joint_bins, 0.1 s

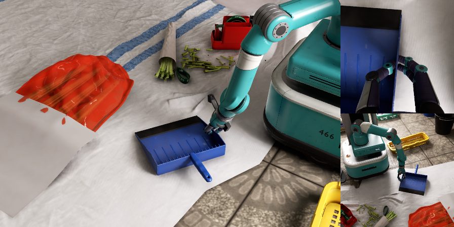R joints -56 91 77 -79 29 -126, 356 274 31, 38 -18 -91, -44 -90 0, 0, tips 0 -6 121, 10 6 123, -10 4 122. Torso joints 5. Camera -183 1380 1151, 41 -64 -65, -84 -55 1

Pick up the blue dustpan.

128 127 129 128 128 128 0 128 124 130 128 132 129 128 131 129 128
